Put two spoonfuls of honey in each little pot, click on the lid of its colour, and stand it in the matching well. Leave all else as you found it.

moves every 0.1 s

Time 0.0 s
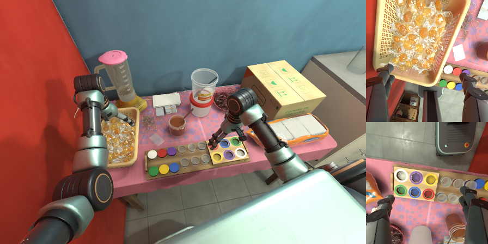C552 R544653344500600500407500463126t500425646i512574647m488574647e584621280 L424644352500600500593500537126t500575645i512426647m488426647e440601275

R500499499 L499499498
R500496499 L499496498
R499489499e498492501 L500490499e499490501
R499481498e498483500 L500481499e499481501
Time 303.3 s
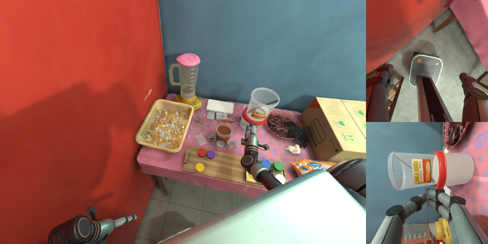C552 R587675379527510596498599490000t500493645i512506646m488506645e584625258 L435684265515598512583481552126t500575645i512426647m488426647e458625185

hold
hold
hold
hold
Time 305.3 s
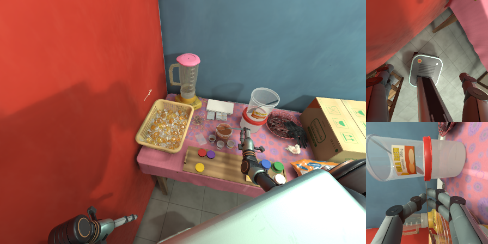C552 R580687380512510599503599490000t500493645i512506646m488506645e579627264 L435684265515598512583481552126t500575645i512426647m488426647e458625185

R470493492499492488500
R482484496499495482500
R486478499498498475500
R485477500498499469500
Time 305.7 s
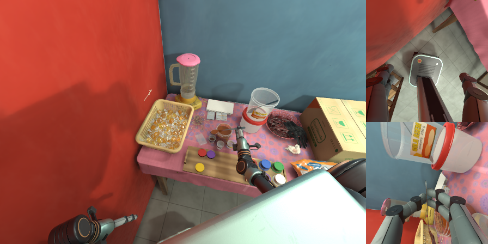C552 R572680379509510599532594488000t500493645i512506646m488506645e579627259 L435684265515598512583481552126t500575645i512426647m488426647e458625185

R481478500499500466500
R476479500499500464500
R471480500499500463500
R468482501499500464500
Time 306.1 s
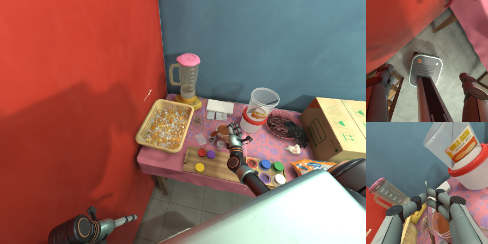C552 R562672379513506599574566486000t500493645i512506646m488506645e575629255 L435684265515598512583481552126t500575645i512426647m488426647e458625185

R468485501499500467500
R470488501499500472500
R478491500499499480500
R486491500499499487500
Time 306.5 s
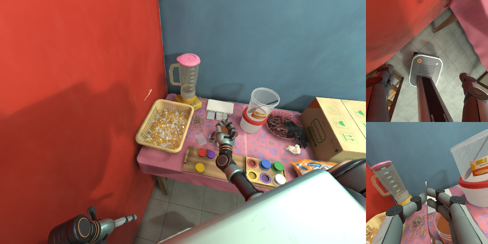C552 R551668380514503599593535486000t500493645i512506646m488506645e566631254 L435684265515598512583481552126t500575645i512426647m488426647e458625185

R491491499500500491500
R493491499500500493500
R492490500500500494500
R492491500500500494500
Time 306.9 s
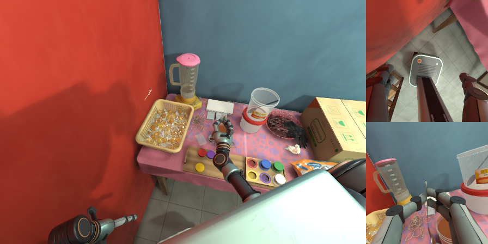C552 R547664380515502599596525485000t500493645i512506646m488505645e564631254 L435684265515598512583481552126t500575645i512426647m488426647e458625185

R491491500500500493500
R492491499500500493500
R492491499499500493500
R492491499499500493500
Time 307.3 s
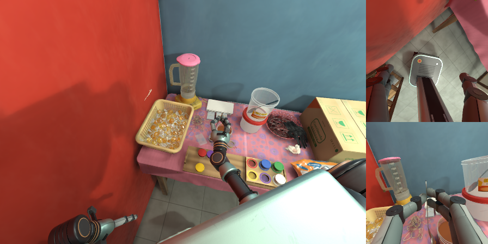C552 R544661380515502599598515485000t500493645i512506646m488505645e561632253 L435684265515598512583481552126t500575645i512426647m488426647e458625185

R494492500500500495500
R497494500
R499496499
R500497499
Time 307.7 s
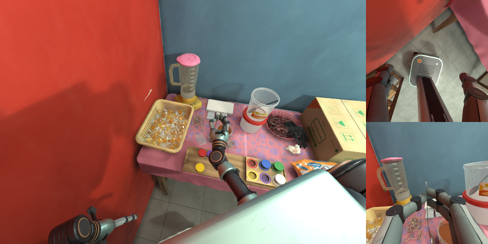C552 R542659380515501599598512485000t500493645i512506646m488505645e560632252 L435684265515598512583481552126t500575645i512426647m488426647e458625185

R500497499
hold
hold
hold
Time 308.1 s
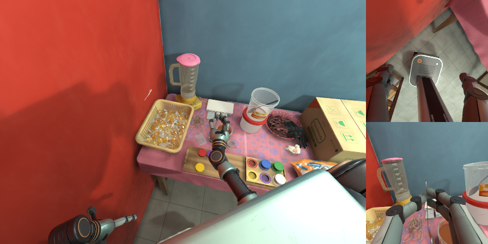C552 R542658380515501599598512485000t500493645i512506646m488505645e560632252 L435684265515598512583481552126t500575645i512426647m488426647e458625185

hold
hold
hold
R501498499
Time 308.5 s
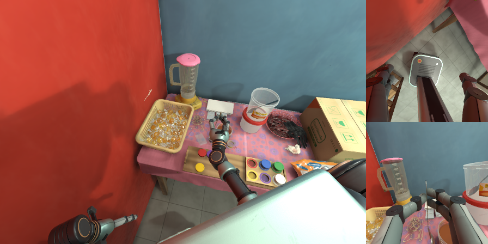C552 R542658380515501599598512485000t500493645i512506646m488505645e560632252 L435684265515598512583481552126t500575645i512426647m488426647e458625185

R505497499500500504500
R511496498500500508500
R521498498501500515500
R529502498502500523500
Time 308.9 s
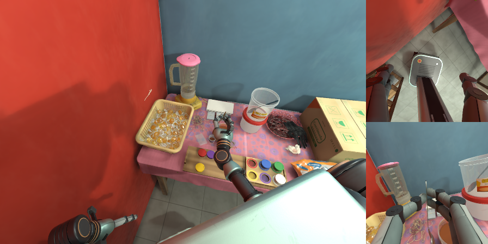C552 R549658380514503599595527485000t500493645i512506646m488505645e565631252 L435684265515598512583481552126t500575645i512426647m488426647e458625185

R537509497502500530500
R539514497502500534500
R537520497501500535500
R533522498501500534500
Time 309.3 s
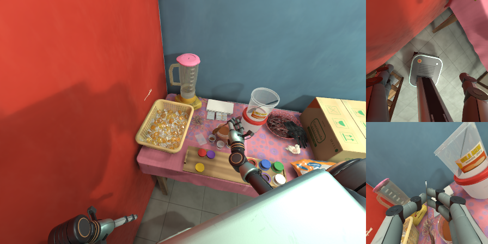C552 R564665379512507599572569487000t500493645i512506646m488506645e578627253 L435684265515598512583481552126t500575645i512426647m488426647e458625185

R528525498502500532500
R524527498502501531500
R520528498501501531500
R516529498501500531500
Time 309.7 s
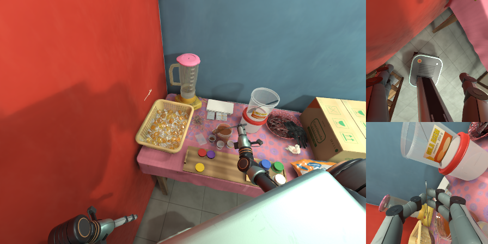C552 R574677379508509599535593488000t500493645i512506646m488506645e582626256 L435684265515598512583481552126t500575645i512426647m488426647e458625185

R511527499502500529500
R506522499501500524500
R503516499500500518500
R501512499500500514500
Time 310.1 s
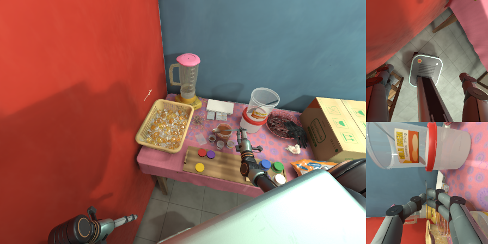C552 R576685378505510599508599490000t500493645i512506646m488506645e580627261 L435684265515598512583481552126t500575645i512426647m488426647e458625185

R505509499501503511500
R519503499501511505500
R529497499500517498500
R525490499497516490500
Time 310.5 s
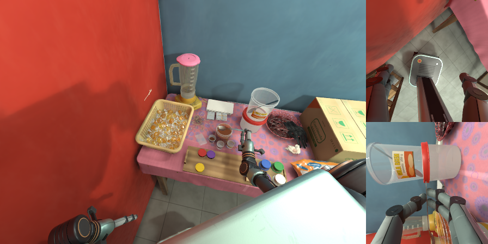C552 R585687378521510597500600490000t500493645i512506646m488506645e578627263 L435684265515598512583481552126t500575645i512426647m488426647e458625185

R514485499495511482500
R500480498493505473500
R490477498492502467500
R483482498491500466500
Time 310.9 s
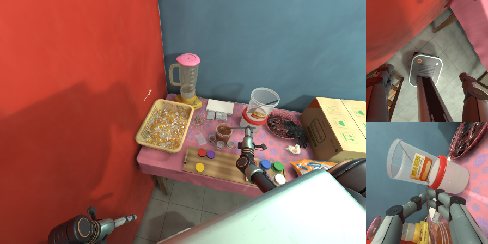C552 R585679378531509595536591479000t500493645i512506646m488506645e579627260 L435684265515598512583481552126t500575645i512426647m488426647e458625185

R477494499491500466500
R474506500492500470500
R478510504494500479500
R485510508496500487500
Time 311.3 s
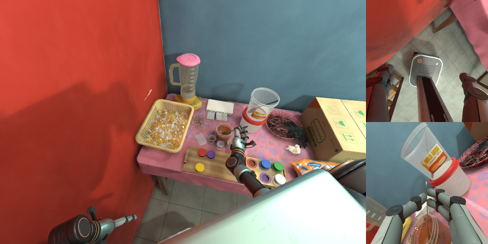C552 R576681379534507594567569471000t500493645i512506646m488505645e571630261 L435684265515598512583481552126t500575645i512426647m488426647e458625185

R495506513
R504504513501499503500t500525486m500479488
R512501509504499512500
R518502501506500521500
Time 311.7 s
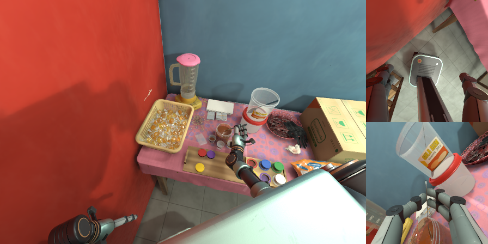C552 R578683384533507594560575473000t500493645i512506646m488506645e569629267 L435684265515598512583481552126t500575645i512426647m488426647e458625185

R522505492508500530500
R522509487510500537500
R517508488510500536500
R511505491509500531500
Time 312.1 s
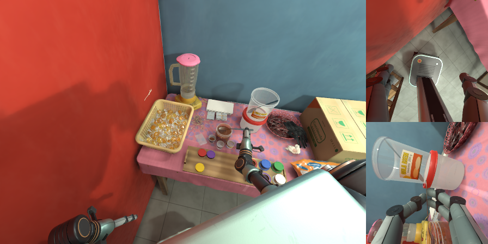C552 R586687380529510595517597485000t500493645i512506646m488506645e574628265 L435684265515598512583481552126t500575645i512426647m488426647e458625185

R505497494507500523500
R502491496504500515500
R501485497502501507500
R501480499
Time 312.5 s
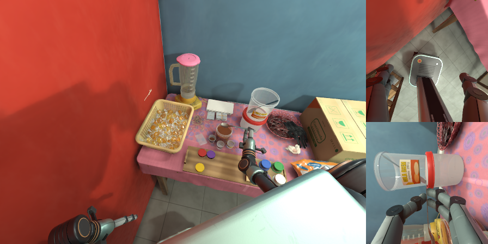C552 R587683378528510596498599490000t500493645i512506646m488506645e579627262 L435684265515598512583481552126t500575645i512426647m488426647e458625185

R500479499500500500500
R500481499
R501484499
R501488499501500500500
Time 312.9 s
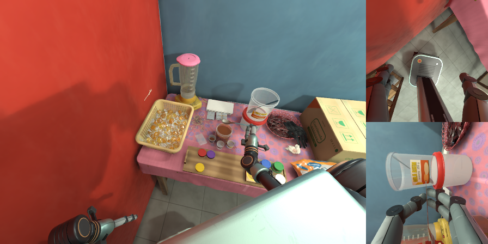C552 R587676379527510596499599490000t500493645i512506646m488506645e584625258 L435684265515598512583481552126t500575645i512426647m488426647e458625185

R500493499
hold
hold
hold
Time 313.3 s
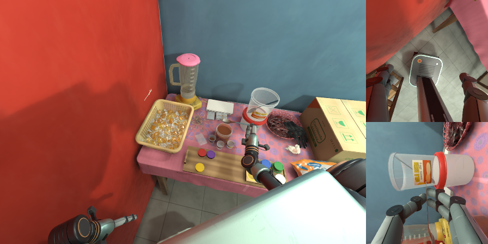C552 R587675379527510596498600490000t500493645i512506646m488506645e585625258 L435684265515598512583481552126t500575645i512426647m488426647e458625185

R499501499499500496500
R499504499498500492500
R499507499496500486500
R497507499494500481500
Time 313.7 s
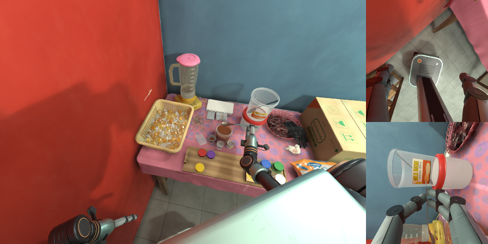C552 R587677378529510595513598486000t500493645i512506646m488506645e583625259 L435684265515598512583481552126t500575645i512426647m488426647e458625185

R491502498492500473500
R486498498491500468500
R478502497491500466500
R474508499491500468500
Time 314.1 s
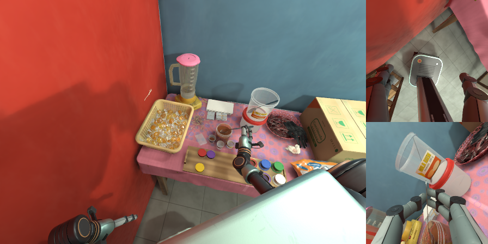C552 R580679378533508594554580474000t500493645i512506646m488506645e577628259 L435684265515598512583481552126t500575645i512426647m488426647e458625185

R476511503493500476500
R483509507496500485500
R492507511
R501504513500500501500
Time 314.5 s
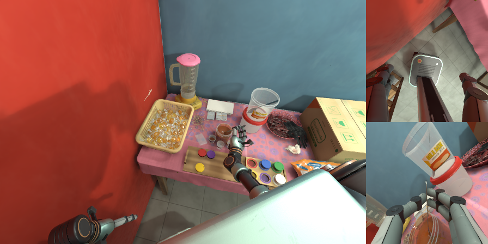C552 R575682382534506594568567471000t500493645i512506646m488506645e568630264 L435684265515598512583481552126t500575645i512426647m488426647e458625185

R511502510502500509500
R517501504505500517500
R521504495508500528500
R523508488510500536500
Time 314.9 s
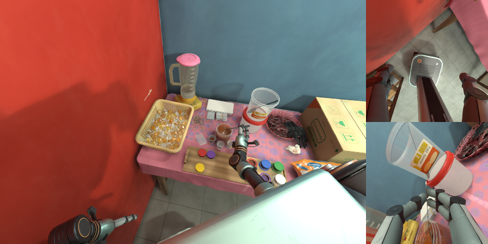C552 R582684382532509594545586477000t500493645i512506646m488506645e571629267 L435684265515598512583481552126t500575645i512426647m488426647e458625185

R519509487510500537500
R513506490510500534500
R506500493508500526500
R503493495505500517500
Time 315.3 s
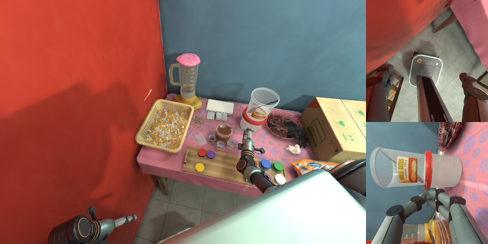C552 R586687379528510595507599488000t500493645i512506646m488506645e576628264 L435684265515598512583481552126t500575645i512426647m488426647e458625185

R501486497503500509500
R501481499
R501479499500500501500
R500480499
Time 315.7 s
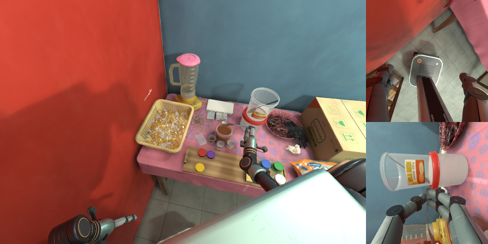C552 R587679379527510596498599490000t500493645i512506646m488506645e581626260 L435684265515598512583481552126t500575645i512426647m488426647e458625185

R500483499
R501487499
R500492499
hold
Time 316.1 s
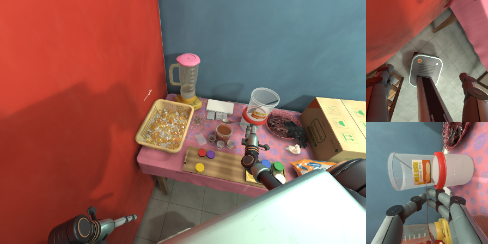C552 R587675378527510596498599490000t500493645i512506646m488506645e585625258 L435684265515598512583481552126t500575645i512426647m488426647e458625185

R500498499
hold
hold
hold
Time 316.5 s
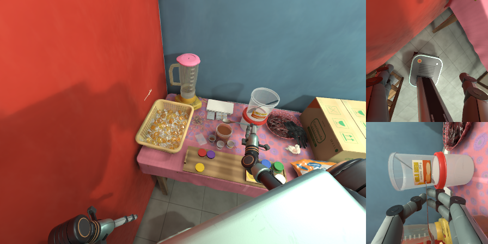C552 R587675378527510596498599490000t500493645i512506646m488506645e585625258 L435684265515598512583481552126t500575645i512426647m488426647e458625185

hold
hold
R499499499500500499500
R499501499499500496500
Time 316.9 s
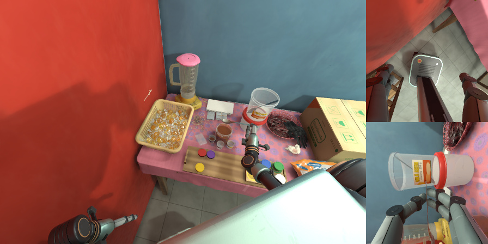C552 R587675378527510596499599490000t500493645i512506646m488506645e585625258 L435684265515598512583481552126t500575645i512426647m488426647e458625185

R500504499498500492500
R499507500497500487500
R497507500495500481500
R492502501493500473500
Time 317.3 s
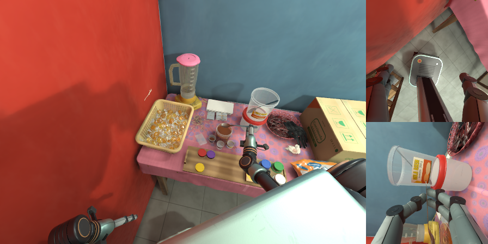C552 R587678379529509595521596484000t500493645i512506646m488506645e582626259 L435684265515598512583481552126t500575645i512426647m488426647e458625185

R487498503491500467500t500525485i500480489m500480489
R481501504490500466500
R478507505491500469500
R479511505494500478500
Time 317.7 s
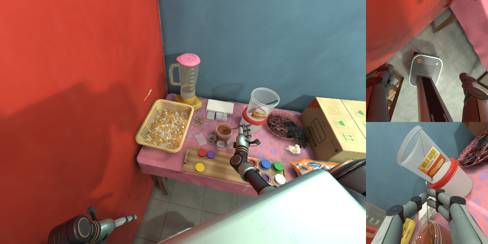C552 R579680381533507594562574473000t500493645i512506646m488506645e574629262 L435684265515598512583481552126t500575645i512426647m488426647e458625185

R483510504496500488500
R489508502498500495500
R495506500500500499500
R498503499
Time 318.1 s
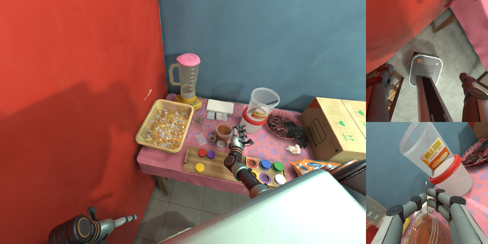C552 R575683382534507594567569471000t500493645i512506646m488506645e568630265 L435684265515598512583481552126t500575645i512426647m488426647e458625185

hold
hold
hold
hold
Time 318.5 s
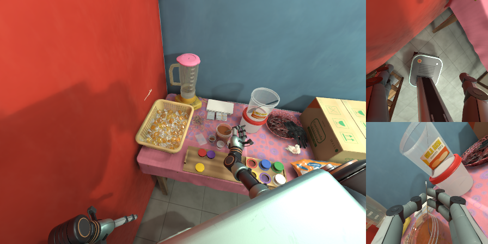C552 R575683382534507594567569471000t500493645i512506646m488506645e567630266 L435684265515598512583481552126t500575645i512426647m488426647e458625185

hold
hold
hold
R502499499501500504500
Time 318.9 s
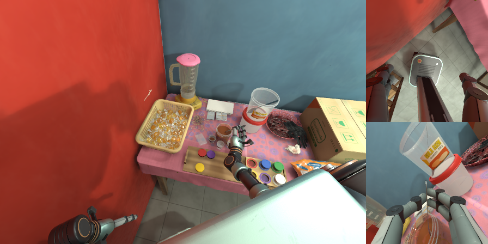C552 R575683382534507594566569471000t500493645i512506646m488506645e567630266 L435684265515598512583481552126t500575645i512426647m488426647e458625185

R505499498502500508500
R510500496504500513500
R514502495506500519500
R519506494508500527500
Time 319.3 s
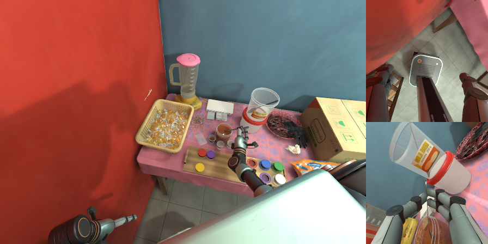C552 R580684381532508594549584476000t500493645i512506646m488506645e571629265 L435684265515598512583481552126t500575645i512426647m488426647e458625185

R520510493509500532500
R517508494509500533500
R512503496508500529500
R507496497506500521500
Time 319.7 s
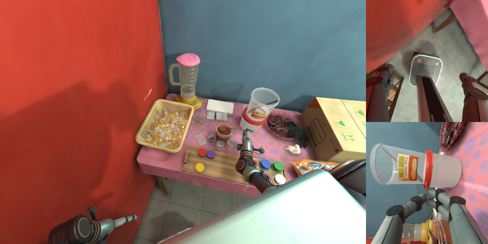C552 R586687379528510595508599487000t500493645i512506646m488506646e575628264 L435684265515598512583481552126t500575645i512426647m488426647e458625185

R504491498504500515500
R501484499
R501479499501500503500
R501478498
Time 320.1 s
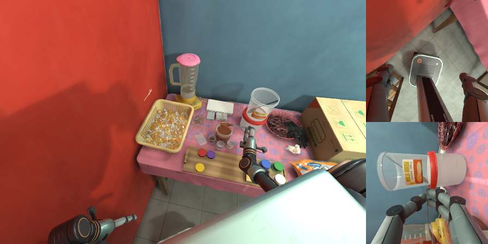C552 R587680379527510596498599490000t500493645i512506646m488506646e580626261 L435684265515598512583481552126t500575645i512426647m488426647e458625185

R500480498
R500484499
R501488499
R500493499
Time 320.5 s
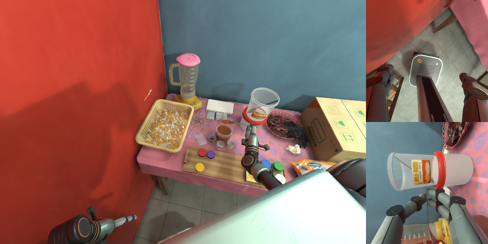C552 R587675378527510596498599490000t500493645i512506646m488506646e584625258 L435684265515598512583481552126t500575645i512426647m488426647e458625185

hold
hold
hold
hold
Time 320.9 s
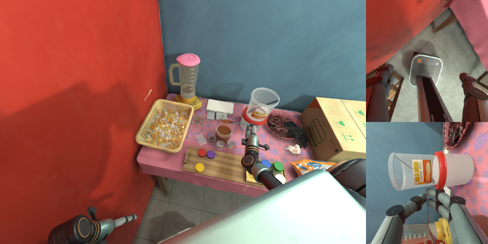C552 R587675378527510596498599490000t500493645i512506646m488506646e585625258 L435684265515598512583481552126t500575645i512426647m488426647e458625185

hold
hold
hold
hold
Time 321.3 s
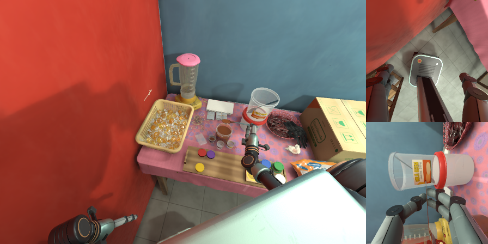C552 R587675378527510596498599490000t500493645i512506646m488506646e585625258 L435684265515598512583481552126t500575645i512426647m488426647e458625185

hold
hold
hold
hold
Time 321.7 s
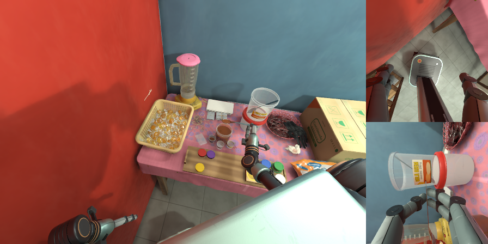C552 R587675378527510596498599490000t500493645i512506646m488506646e585625258 L435684265515598512583481552126t500575645i512426647m488426647e458625185

hold
hold
hold
hold
